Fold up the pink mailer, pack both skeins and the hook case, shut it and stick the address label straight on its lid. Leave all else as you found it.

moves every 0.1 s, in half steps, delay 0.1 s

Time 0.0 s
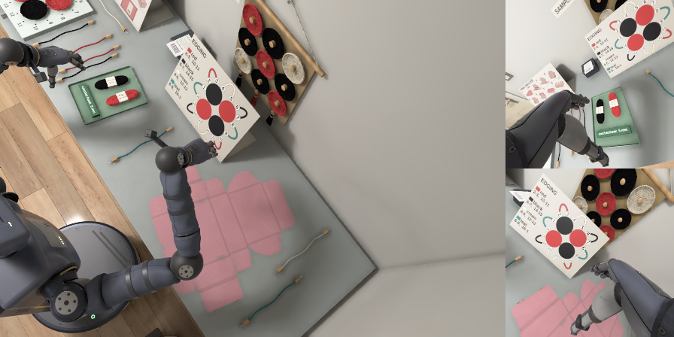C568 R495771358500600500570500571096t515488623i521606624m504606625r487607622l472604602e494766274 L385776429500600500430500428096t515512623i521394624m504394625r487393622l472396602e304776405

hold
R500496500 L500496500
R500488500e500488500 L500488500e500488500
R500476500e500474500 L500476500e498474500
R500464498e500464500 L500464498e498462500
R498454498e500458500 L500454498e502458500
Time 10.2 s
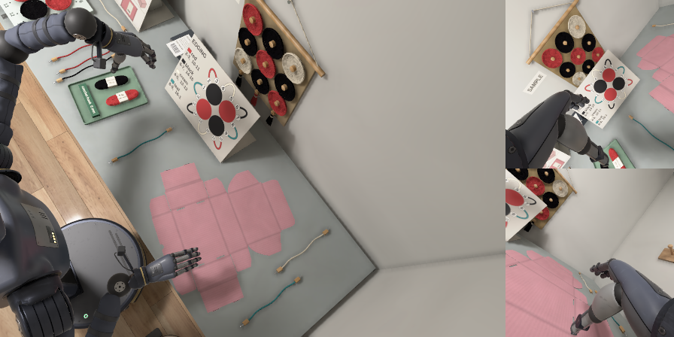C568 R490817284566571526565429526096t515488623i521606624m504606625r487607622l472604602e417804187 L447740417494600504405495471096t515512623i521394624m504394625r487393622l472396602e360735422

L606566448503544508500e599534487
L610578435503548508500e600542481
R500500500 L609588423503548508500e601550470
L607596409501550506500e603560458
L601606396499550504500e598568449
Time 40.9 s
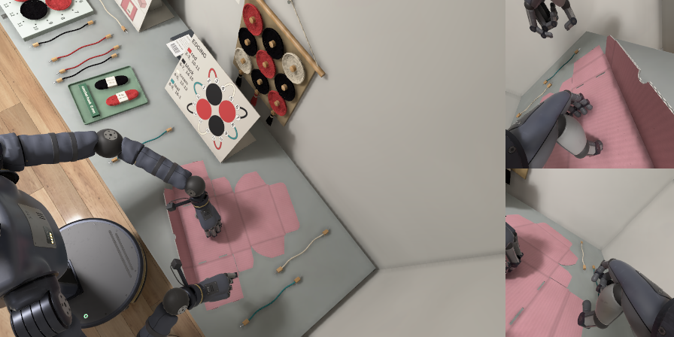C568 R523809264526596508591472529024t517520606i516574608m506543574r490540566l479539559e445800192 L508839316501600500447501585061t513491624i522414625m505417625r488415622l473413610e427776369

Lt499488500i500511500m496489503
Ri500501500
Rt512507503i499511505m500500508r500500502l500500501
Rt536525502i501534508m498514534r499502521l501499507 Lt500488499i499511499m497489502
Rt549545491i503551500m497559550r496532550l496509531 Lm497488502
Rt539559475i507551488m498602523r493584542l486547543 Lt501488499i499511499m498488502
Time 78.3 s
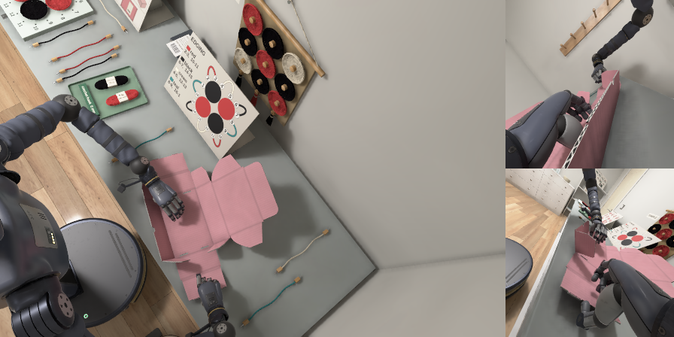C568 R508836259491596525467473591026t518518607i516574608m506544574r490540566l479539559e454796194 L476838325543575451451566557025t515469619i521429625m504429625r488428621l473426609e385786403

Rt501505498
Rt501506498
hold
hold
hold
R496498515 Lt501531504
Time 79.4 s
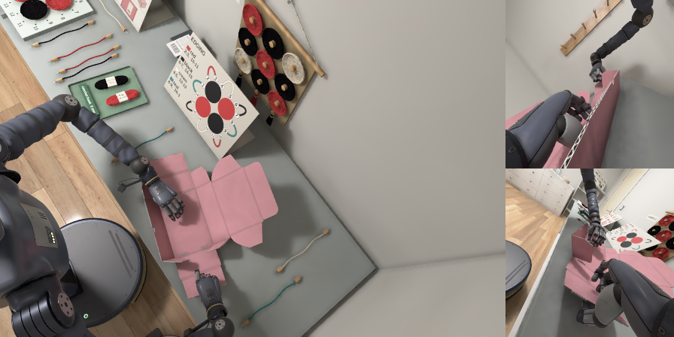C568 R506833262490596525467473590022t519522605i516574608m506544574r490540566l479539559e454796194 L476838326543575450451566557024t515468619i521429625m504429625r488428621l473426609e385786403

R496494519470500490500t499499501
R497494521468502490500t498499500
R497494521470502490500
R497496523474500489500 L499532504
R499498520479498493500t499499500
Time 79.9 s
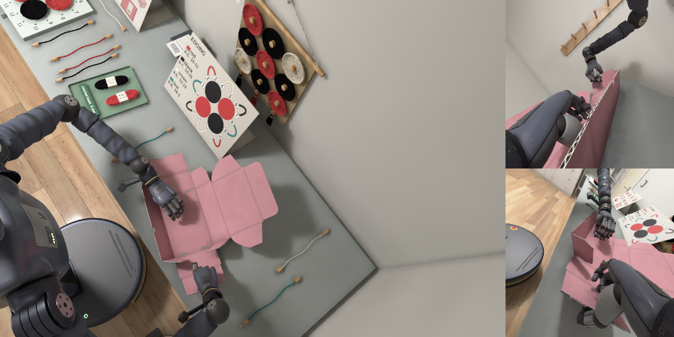C568 R505830266500600500466500594024t518520606i516574608m506544574r490540566l479539559e459792194 L476838326544575450451566557024t516467619i521429625m504429625r488428621l473426609e385787403

R500498514483498494500
R507498491490500497500
R518496465
R529494446
R533492443
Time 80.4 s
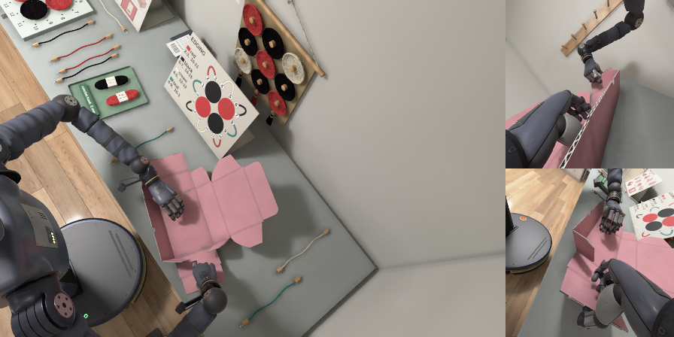C568 R506829264504599487466514593025t517519607i516574608m506544574r490540566l479539559e462790194 L476838326544575450451566557023t516467619i521429625m504429625r488428621l473426609e385787403

R522496465
hold
hold
R504502501
R504502501 Lt499534503
hold
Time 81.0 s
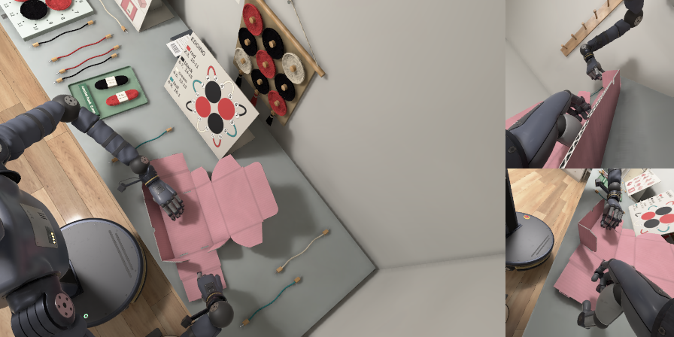C568 R510828256504599487466514593025t517519606i516574608m506544574r490540566l479539559e461786191 L476838326544575450451566557023t516467620i521429625m504429625r488428621l473426609e385787403

hold
L499534504
Lt500532503
hold
Lt500531503
hold
hold
Lt500530503
hold
Lt500529503
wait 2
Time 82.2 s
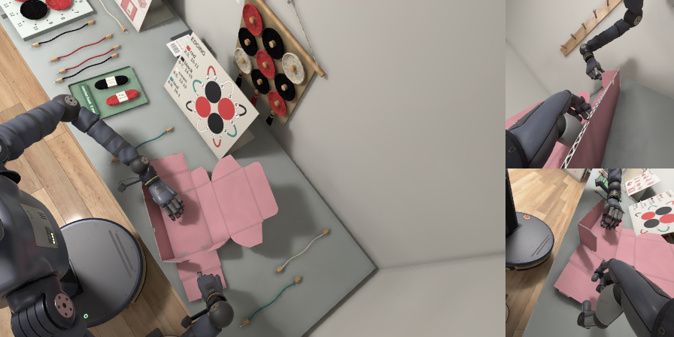C568 R510828256504599487466514593025t517519606i516574608m506544574r490540566l479539559e461786191 L476838326543575450451566557024t515467619i521429625m504429625r488428621l473426609e385786403

hold
Lt500529504
hold
Lt500529504
Lt500530504
Lt500531504
R503518496513500506500
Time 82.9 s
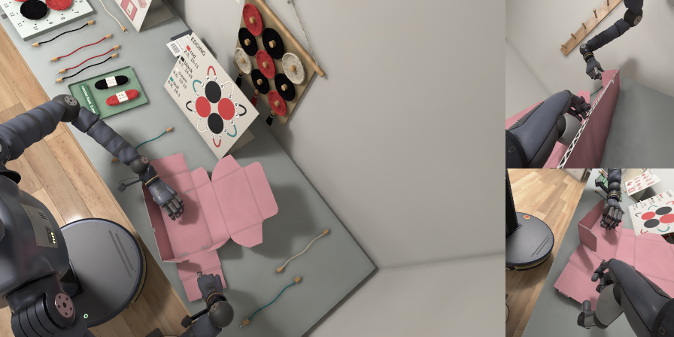C568 R510828256504599487466514593025t517519606i516574608m506544574r490540566l479539559e461786191 L476838326544575450451566557022t516465619i521429625m504429625r488428621l473426609e385787403

R503536490532500512500 Lt499532504
R502546486540500515500
R502548486540500515500 Lt499533504
R501544496530500512500
R499536508515500506500 Lt499533504
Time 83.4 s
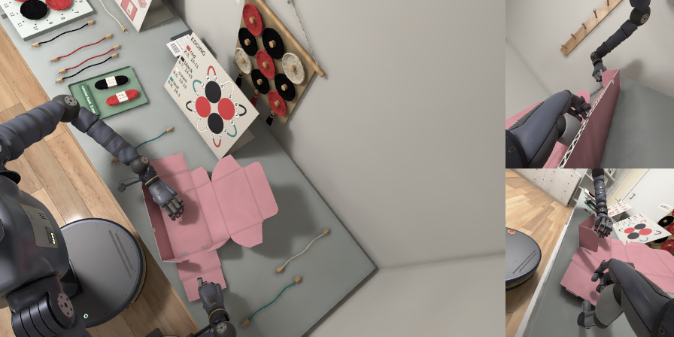C568 R509837254493598517466482592025t517519606i516574608m506544574r490540566l479539559e455792191 L476838326544575450451566557022t516466619i521429625m504429625r488428621l473426609e385787403

R496520517 Lt499533504
R494508519500500502500 L500532500t499534504
R498500516502500502500 L500532498
R500496514 L501532496
R500494514504500501500t499501500 Lt499534504
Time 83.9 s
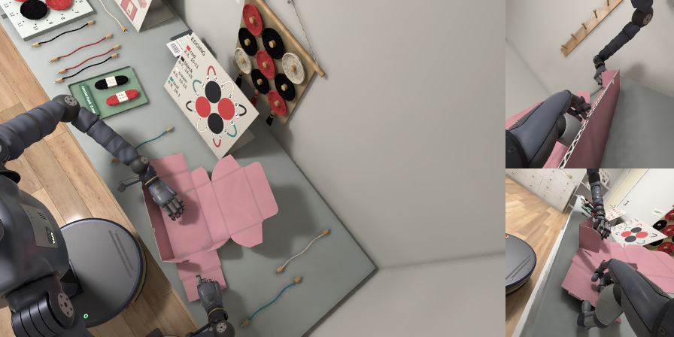C568 R508840257491597522467477591026t517518607i516574608m506544574r490540566l479539559e454795193 L476838326544575450451566557023t516466619i521429625m504429625r488428621l473426609e385787403

R498490514506500503500 L501532496
R498488516 L503534496t500534503
R496488519504500501500t499503499 L503534494
R496488519t499504499 Lt500533503
R496490519
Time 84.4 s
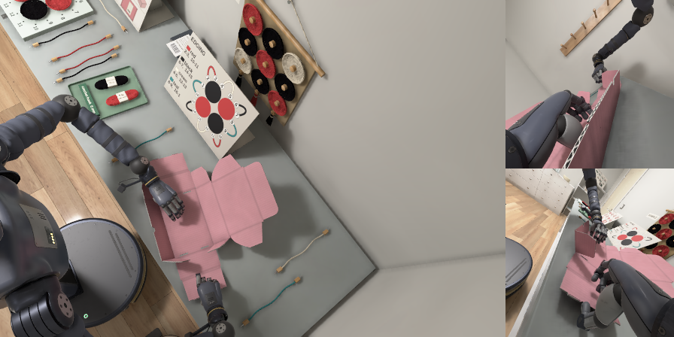C568 R507836259491596525467473591028t517516607i516574608m506544574r490540566l479539559e454795193 L476838325544575451451566557026t515469619i521429625m504429625r488428621l473426609e385786403

R498496518t500505499
R498502516t500506498 Lt501530503
Rt499506498
Rt499507498 Lt501529504
hold
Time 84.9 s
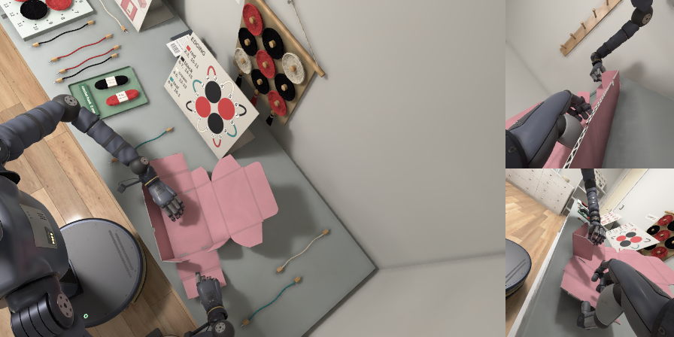C568 R507833260491596525467473591026t517518606i516574608m506544574r490540566l479539559e454795193 L476838325543575451451566557026t514470619i521429625m504429625r488428621l473426609e385786403

Lt502528504
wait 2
Rt499506499
Lt501530503
R498508516t499506498
R497502521
R495496525498500502500t500507498 Lt501530504
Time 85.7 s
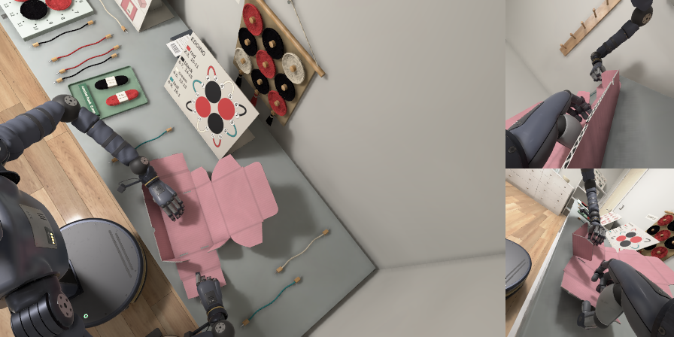C568 R507833260491596525467473591025t517519606i516574608m506544574r490540566l479539559e454795193 L476838325544575451451566557026t514469619i521429625m504429625r488428621l473426609e385786403

R494496529492500499500 L502536500
R494500529490498497500t500505499
R495508523
R498514514498500502500t500503500 Lt501529504
hold
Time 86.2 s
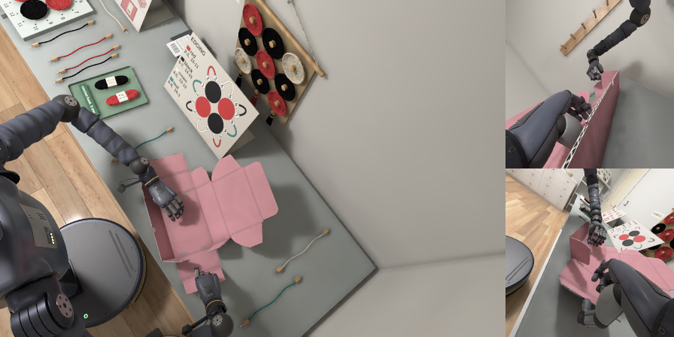C568 R506829263493598519466480592023t518521605i516574608m506544574r490540566l479539559e456793192 L476838325544575451451566557026t514469619i521429625m504429625r488428621l473426609e385786403

R500516512t500502501
hold
Rt500502501
Rt500502501
Rt499501501
Lt501530504
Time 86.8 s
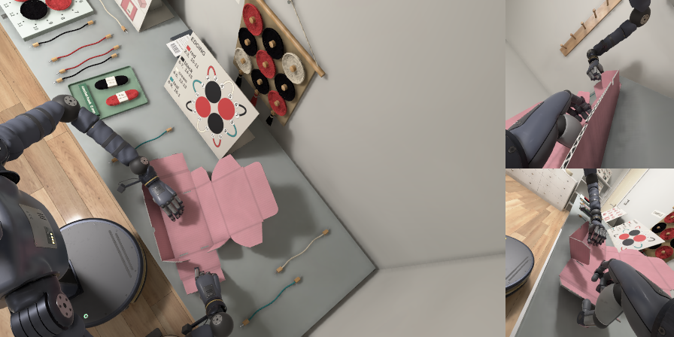C568 R506829263493598519467480592024t518520605i516574608m506544574r490540566l479539559e456793192 L476838325544575451451566557025t514469619i521429625m504429625r488428621l473426609e385787403

hold
Rt499502501
hold
hold
hold
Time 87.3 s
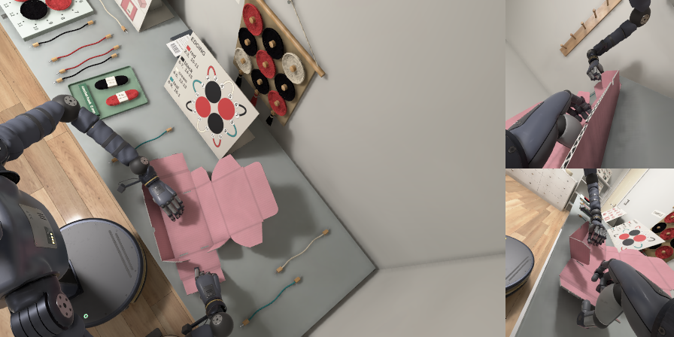C568 R506829263493598519467480592025t518519606i516574608m506544574r490540566l479539559e456793192 L476838325544575451451566557025t514469619i521429625m504429625r488428621l473426609e385787403

hold
hold
hold
Rt500503501 Lt501531504
hold
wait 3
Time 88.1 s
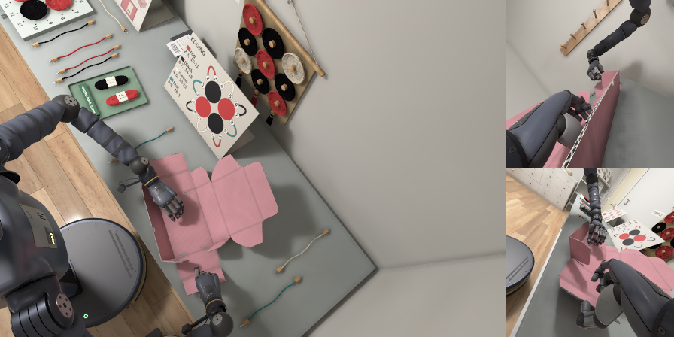C568 R506830263493598519467480592026t518518606i516574608m506544574r490540566l479539559e456793192 L476838325544575451451566557025t514469620i521429625m504429625r488428621l473426609e385787403

hold
Rt500504501
Rt500505501
hold
Rt500506500 Lt501531503
hold
R498516512498500500500
R496514517485500496500t501506500 Lt501531504
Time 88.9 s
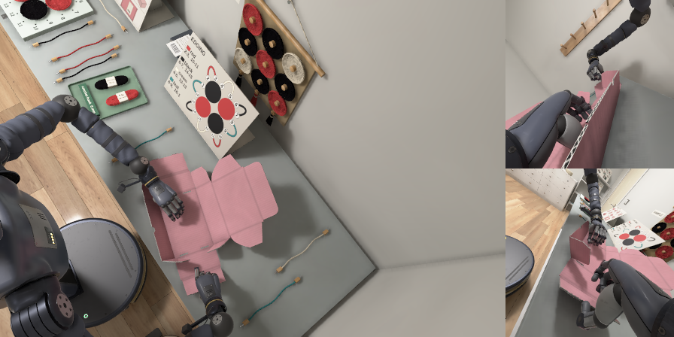C568 R506830263494598518467481592027t518518607i516574608m506544574r490540566l479539559e456793192 L476838325544575451451566557026t514469619i521429625m504429625r488428621l473426609e385786403

R495512523473500494500t501507500 L502536502
R493510525469500492500
R492510527471498492500 L503536504
R492510527473498492500
R492510527475500491500t501508499 L501536504t501531503
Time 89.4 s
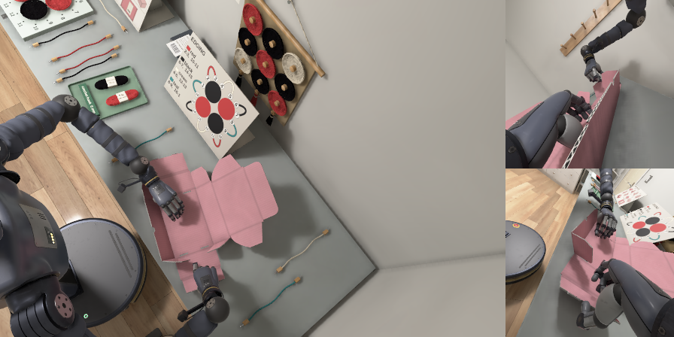C568 R505829265501600496466504594027t518518607i516574608m506544574r490540566l479539559e460790194 L476838325544575450451566557025t515469620i521429625m504429625r488428621l473426609e385786403

R494512527477500493500
R493512525479500495500 L501534504
R493514523483500496500t501508499 L501534504t500531504
R495516521488500498500 L501534506
Lt500530504
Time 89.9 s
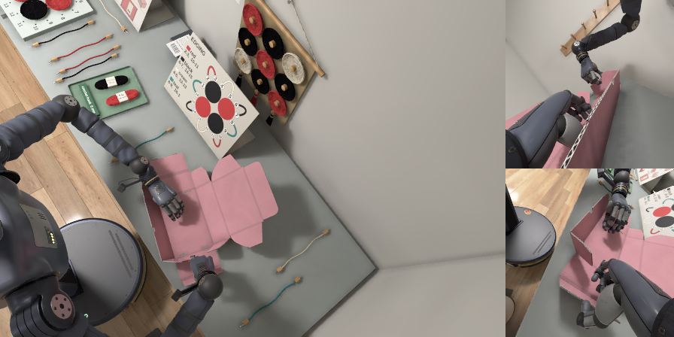C568 R504828269509596475467527591025t518519606i516574608m506544574r490540566l479539559e466790200 L476838325544575450451566557025t515468619i521429625m504429625r488428621l473426609e385787403

hold
hold
R500516502500500502500
Lt500532503
Rt501505501 Lt500533503
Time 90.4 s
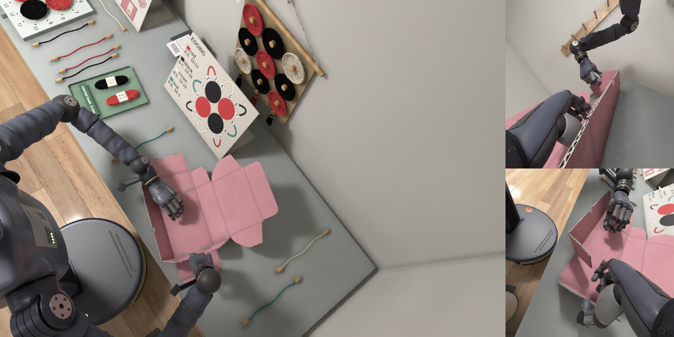C568 R503828271510595472467530590022t518522605i516574608m506544574r490540566l479539559e467791201 L476838326544575450451567557023t516467620i521429625m504429625r488428621l473426609e385787403

Rt500502501 L500532502
Rt499500501
Rt499498501
R504504501t499498500
Rt499498500
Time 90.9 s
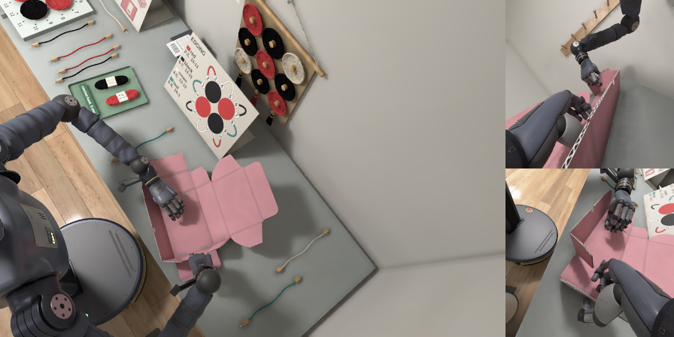C568 R503829271510596472467529590021t518523607i516574608m506544574r490540566l479539559e466791201 L476838326544575450451566557025t516468619i521429625m504429625r488428621l473426609e385787403

Rt499498500 Lt500531503
L499534504
Rt499499499
R503502504t499499499 Lt500530504
hold
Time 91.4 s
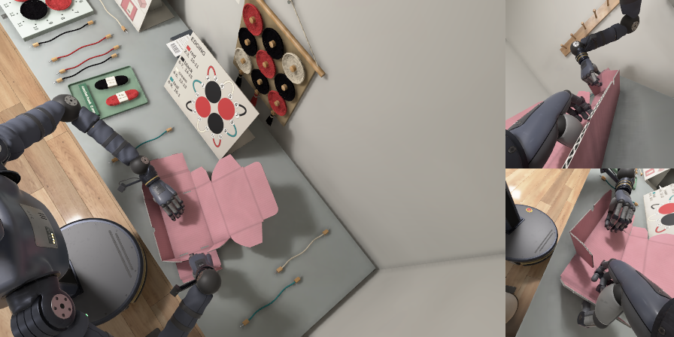C568 R503830271509596472467529590024t517520607i516574608m506544574r490540566l479539559e466791201 L476838326543575450451566557024t516468619i521429625m504429625r488428621l473426609e385786403

L499534504
hold
R504502501
hold
Rt500500499 Lt499532504
hold
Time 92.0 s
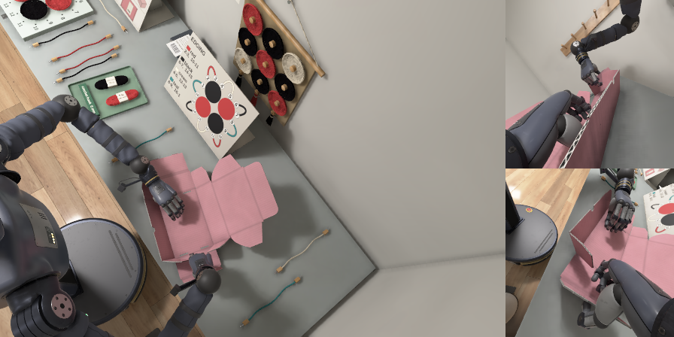C568 R503829271510596472467529590025t517519606i516574608m506544574r490540566l479539559e466791201 L476838326544575450451566557023t516467619i521429625m504429625r488428621l473426609e385787403

Rt501500500 Lt499533504
Rt502500500
hold
Lt499534503
Rt501500500
hold
R505494495
R510488485502500502500
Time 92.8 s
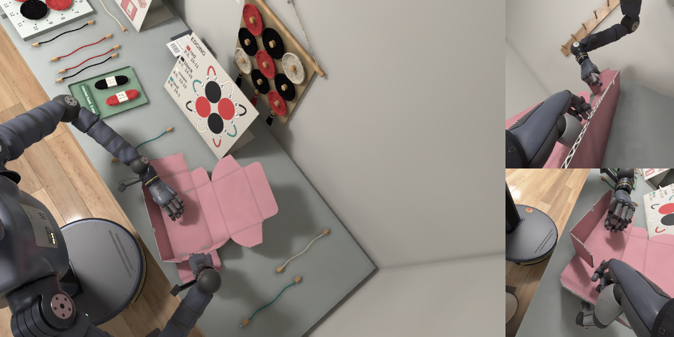C568 R503829271509596472467529590025t519519606i516574608m506544574r490540566l479539559e466791201 L476838326544575450451566557025t515468620i521429625m504429625r488428621l473426609e385787403

R520484465515500506500
R527482446532500512500 Lt500532503
R539484428543500517500t498500500 L499534504
R546488423545502518500t497500500 Lt500531503
R532496451530502510500
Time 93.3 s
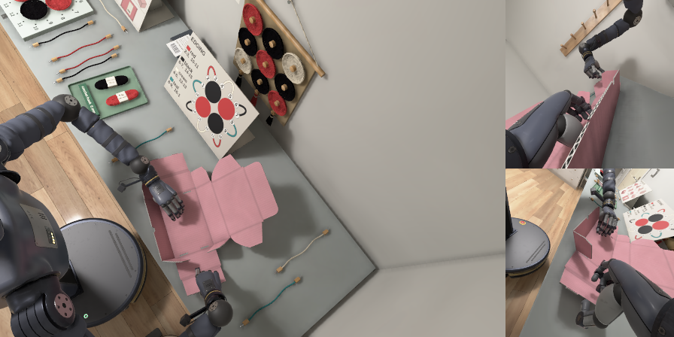C568 R510824256499600502466498594025t518519606i516574608m506544574r490540566l479539559e460785189 L476838326543575450451566557024t515468620i521429625m504429625r488428621l473426609e385786403

R514502484510500503500 Lt500530503
hold
Lt500529503
hold
hold
Lt500529503
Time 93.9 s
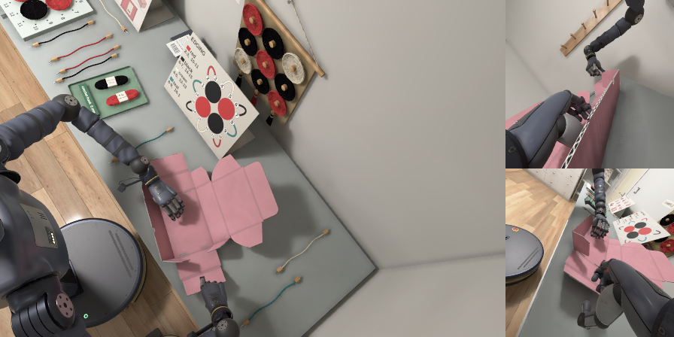C568 R512824254498600506466493594025t517519606i516574608m506544574r490540566l479539559e459785188 L476838326543575450451566557024t516467619i521429625m504429625r488428621l473426609e385786403

R503502504
Lt500528503
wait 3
Lt501527503
Rt500499504i500503505m500500503
Rt501493512i500512514m499504520r500497509l500499504
Rt500482517i502523516m498525542r498510538l501499523
Rt498473513i503525510m498549545r495543554l497519544
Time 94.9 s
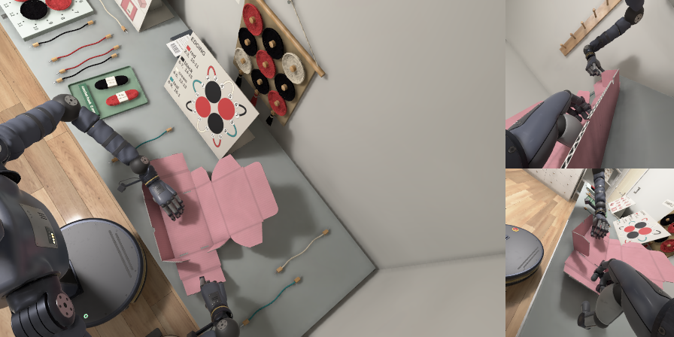C568 R512824254498600506466493594030t517517611i516579615m506543581r490539568l479539560e459785188 L476838326543575451451566557023t516467619i521429625m504429625r488428621l473426609e385786403

Rt499478505i505514503m499557529r497561544l492554541
Rt499487500i503506500m500535509r499553518l491559521
Rt499495499i502503499m500519500r502530500l496543500
Rr501514497l500518495
Rl501507497
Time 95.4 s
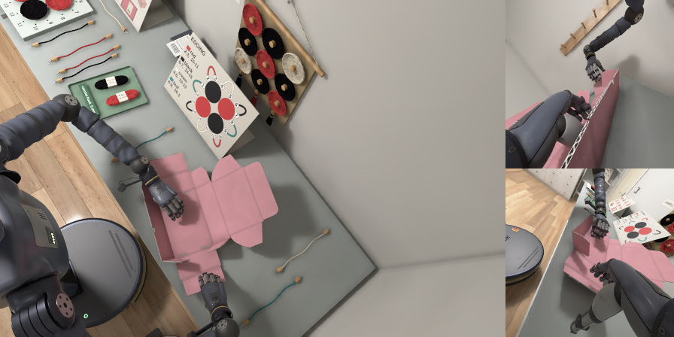C568 R512824254498600506466493594096t516488623i521604625m504602626r487600623l471596606e459785188 L476838326543576451451566557023t516467619i521429625m504429625r488428621l473426609e385786404

Rl500504497
Rl500503498
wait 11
Lt501527504
hold
hold
Lt500528504
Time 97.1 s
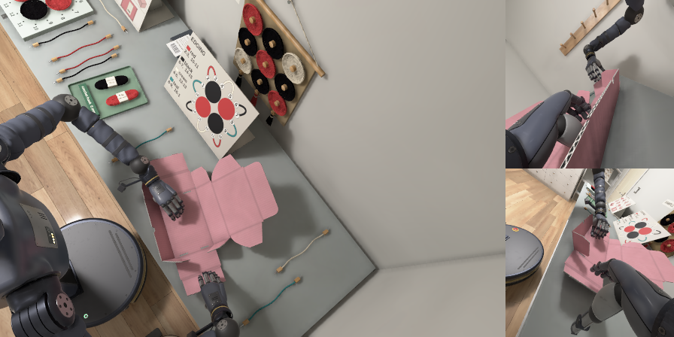C568 R512824254498600506466493594096t515488623i521606624m504606625r488607621l473601604e459785188 L476838326543576451451566557022t516465619i521429625m504429625r488428621l473426609e385786403

Lt500529503i500497500m500496500r500497500l500496500
R514506502505508507500 L498508502t500541502i500488500m500488500r500488500l500488500
R529510504513520518500 L498476502t500550500i500480500m500480500r500480500l500481498
R537512505520528526500 L502456498497488508500t499559496i500475500m500477501r500479500l499479495
R533510506522530525500 L501454492497472521500t499549491i500481500m500481500r500481500l499484495
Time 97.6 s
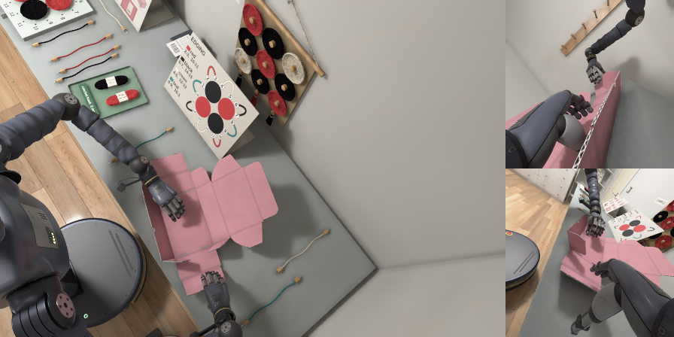C568 R515825254490599514476484596096t515488623i521606624m504606625r488607621l473601604e460788192 L476833326543576451450565556063t517491623i521413626m504414625r488413622l473411609e385783406

R527508503520532526500 L496458484496462529500r500489500
R524508501520532526500 L495458480496460529500t500511494m500495499r500494500
R524508501519530524500 L497460480496458527500t501489506
R525510503519530524500 L499468480497458525500t500481509
R525512503520530526500 L500474482497458525500t501482508
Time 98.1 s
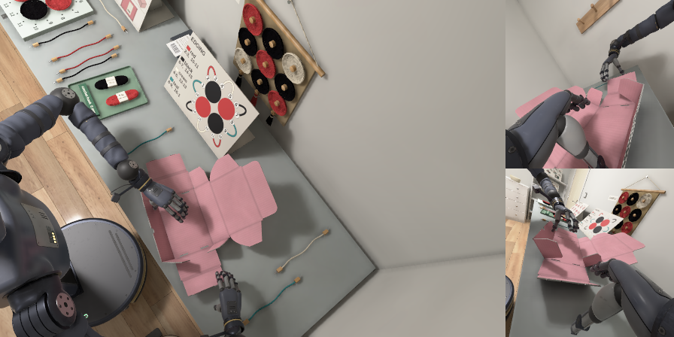C568 R522827256475590535507466594096t515488623i521606624m504606625r488607621l473601604e460792195 L476823322538584461421552534096t515527616i521398626m504398625r488398622l472399604e384782406

R522512501520530526500 L500478482497456525500t499489504
R520508501519530524500 L493482479497456527500
R518508500519530524500 L487484476498458529500e547522457
R518508502520532526500 L478490473498460529500t500499500e548520453
R521512503520532526500 L472500471497460527500e543528444
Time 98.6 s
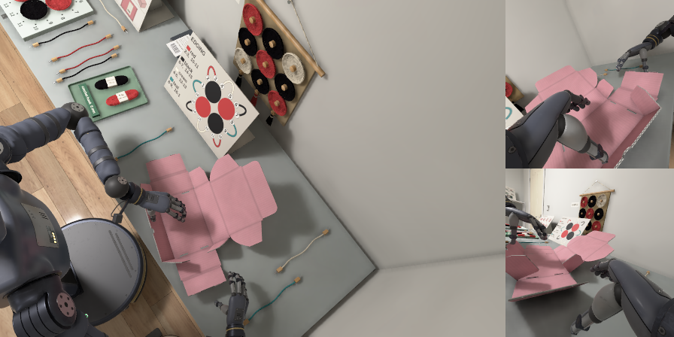C568 R527828257469574559542455579096t515488623i521606624m504606625r488607621l473601604e458797200 L474818317529592472405530496096t515509624i521399626m504398625r488398622l472399604e392790397

R523516503520530526500 L474522471497458527500e536538435
R529518504519530524500 L484546474497456525500e531542427
R529520506517526520500 L496558482501466524500e524532440
R525518507514520516500 L503558492507484525500e519514461
R515510506510514511500 L506552499505498522500e513504478
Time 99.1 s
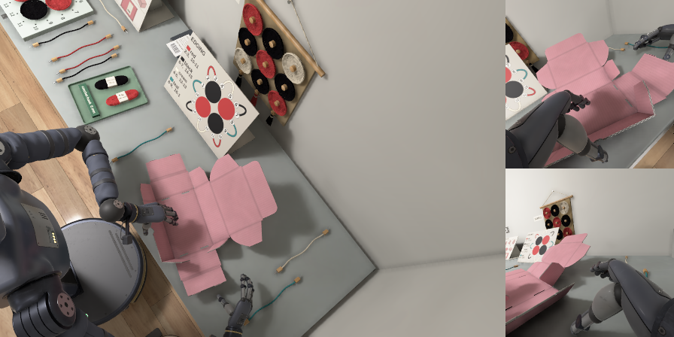C568 R535832259474553581573456552096t515488623i521606624m504606625r488607621l473601604e456803206 L468827310513597480409504459095t515508624i521399626m504398625r488398622l472399604e402800379

L506546503498500518500
L504538503496500513500
L502530502
L500526502
L498520500
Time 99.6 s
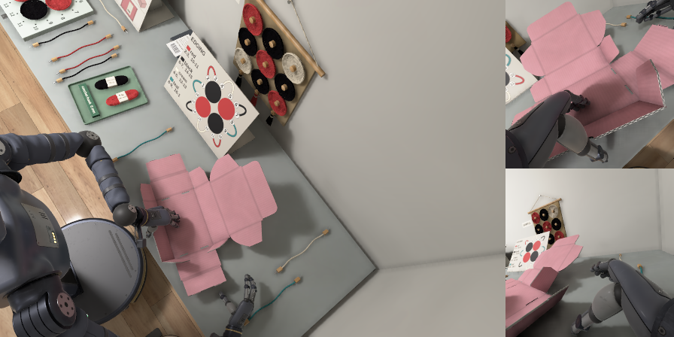C568 R537833260476550583577457548096t515488623i521606624m504606625r488607621l473601604e455804206 L469837310502598479409493459095t515508624i521399626m504398625r488398622l472399604e401801377

L498522500
hold
Lm500499502
hold
hold
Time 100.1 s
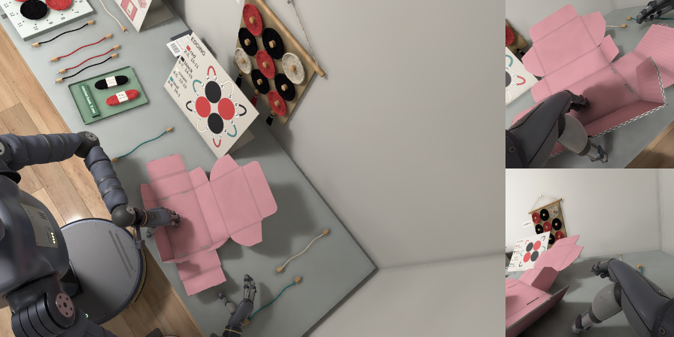C568 R536833260476550583577457548096t515488623i521606624m504606625r488607621l473601604e455804206 L469838310505598481409496459095t515508624i521399626m504399624r488398622l472399604e400802377

Lm500498502
R504502499
R504500499
Lm500497503
hold
R502502500
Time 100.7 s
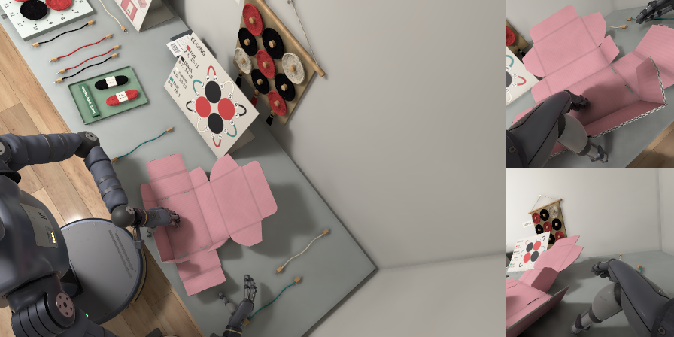C568 R536832260476550583577457548096t515488623i521606624m504606625r488607621l473601604e455804206 L469838310505598481409497459094t515508624i521399626m504399625r488398622l472399604e400802377

hold
R503504506 Lt500494501i500503500m500503501r500504500l501502501
R499510526499500504500 L496524499497498508500t500487501i500510500m500510500r500511500l501507503
R496514549495502511500 L496526497t500487500i500510499r500511500l501507503
R492512562496506515500 L496526499t500491499i500509499m500512500r500511500l500507503
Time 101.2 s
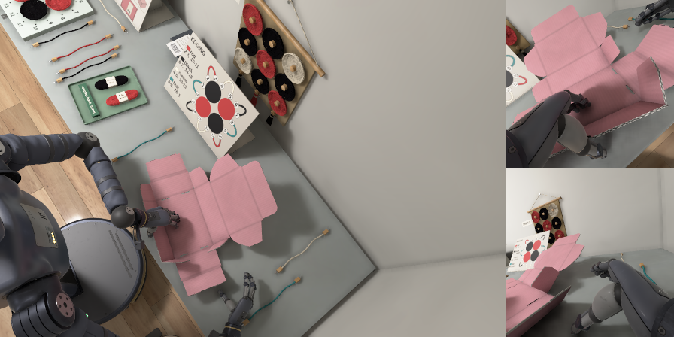C568 R536834263475550583578459548096t515488623i521606624m504606625r488607621l473601604e455805207 L469838310506598482410497457082t515499625i521406626m505400625r488405622l472403606e400802377

R490510564496508515500 L496524499t500491499i500510500m499514501r500512500l500509503
R490508564496508513500 L498524500t500487500i500513500m499514501r500513500l500516502
R492506560495506511500 L498522500493500511500t499499500i500512500m499514501r500513500
R492504558497502508500 L498524500i500505500m500514501r500512500l500504500
R493500555499500508500 L498524502495500509500i500503500r500505500l500502500
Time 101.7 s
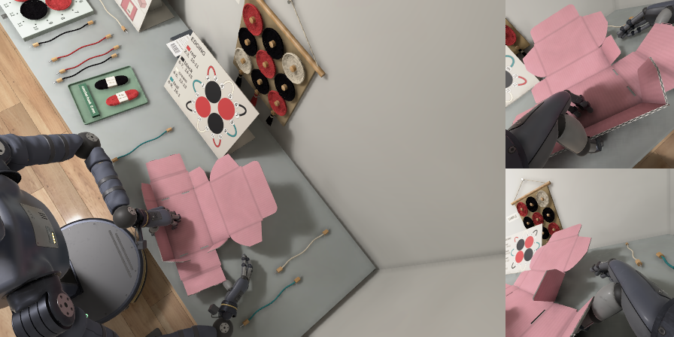C568 R533836280473550582585471545096t515488623i521606624m504606625r488607621l473601604e451808210 L471838311505598481410497457061t516490624i521423625m504405624r488418621l473421609e401802376

R498492543503496520500t501500500 L498524500m500514502r500505501
R502484530504492532500 L498524500r499504500
R505482524505488536500t503501500 L498524502m500513501
R503482524508484533500t503502501 L498526502m500513501
R496482527510482529500 L500526502
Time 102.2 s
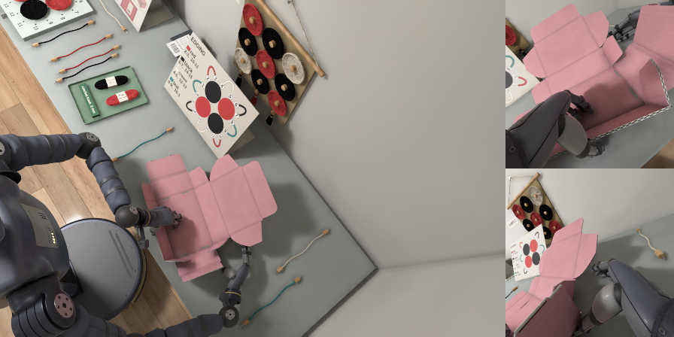C568 R532832289456539581585490551096t513487622i521606624m504606625r488607621l473601604e457807214 L472838311505598482410497457062t516494624i521425625m504410624r487424621l473422609e402802376

R488482530511478523500t504502501 L500526502m500512501
R484482528512476517500t505502501 L498526502m500512501
R481482527514480512500t506501501 L499526504t499490500i500504499m500501501
R481486521513488510500 L499526504t500476498i500511498m501504501
R482490513511494507500t505501500 L499526504t501464494i500516496m501507500
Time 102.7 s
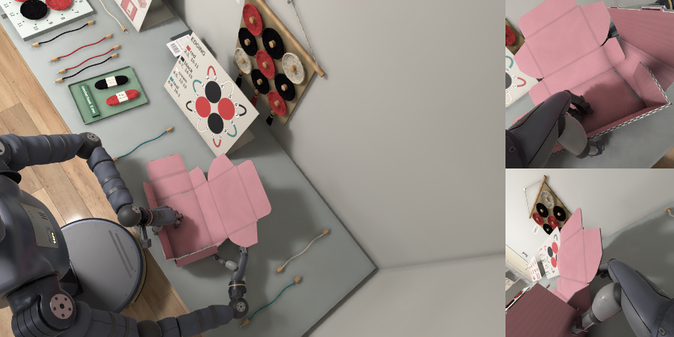C568 R526826296435519574575496566096t515488623i521606624m504606625r488607621l473601604e466804224 L474839312505598482410496457050t516487624i521429624m504415623r487425621l473422609e402801376

R491496505507500505500t504501500 Lt501468494i500514497
Lt501474492i500514497m500513500r500501501l500502500
Lt500481495i500507500r500507501l500508500
Ri500499500 L501524504t499490498i500501501m500509501r500509501l500509500
Rt502500501 Lt499497499i500495502m500501501
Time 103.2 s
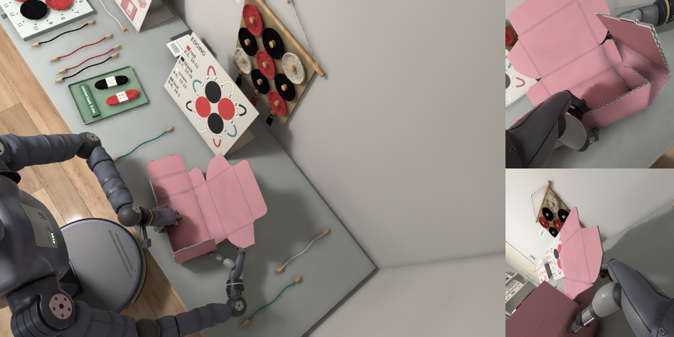C568 R525825297435515574575495566096t517488623i521606624m504606625r488607621l473602604e465805224 L474839312504598482409496458019t517470623i521446622m504428623r487425620l473429610e402801376

Lt499498500i500494502m500498501
Lt499500500i500494502m500497501
Rt501501500i500501500 Lt498502500i500495501m500496501
Rt500502500 Lt499501500
Lt499501500i500497500m500495501
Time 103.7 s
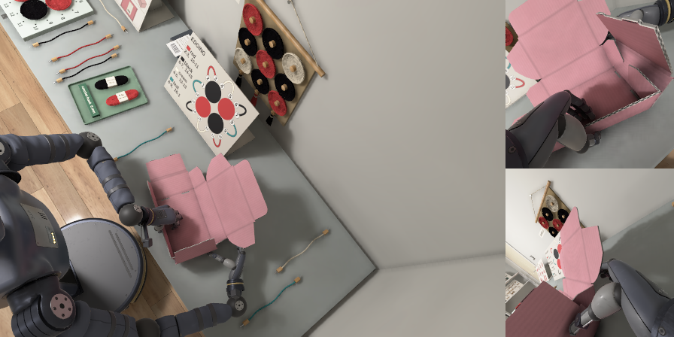C568 R525825297435515574575495566096t517487623i521606624m504606625r488607621l473602604e465805224 L474839312504598481409496458029t516477624i521438624m504428624r487428621l473432609e402801376

R500502502 Lt499501501i500498501r500505501
Rt500502501 Lt499501500i500498501m500495502
Rt500501500 Lt499501500
Rt499499499 Lt499501500
Rt499497498 Li500499500
Lt500501500
